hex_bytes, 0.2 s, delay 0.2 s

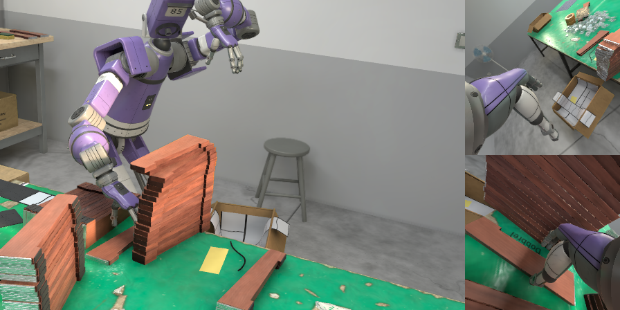R -253 784 1468, -1 100 -2, 91 0 -42, 73, tips 15 3 124, 21 90 125, 4 92 125, -12 94 122. L -10 386 1955, -7 100 4, -83 -8 55, 96, tips 15 12 123, 21 -106 124, 4 -106 125, -13 -107 122. Camera 1584, 3 34 94, 100 -7 0

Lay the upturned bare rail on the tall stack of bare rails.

80480387C800800800460800800800800800800800800800800800800800800800800800800000800800800800800800800800800800800800
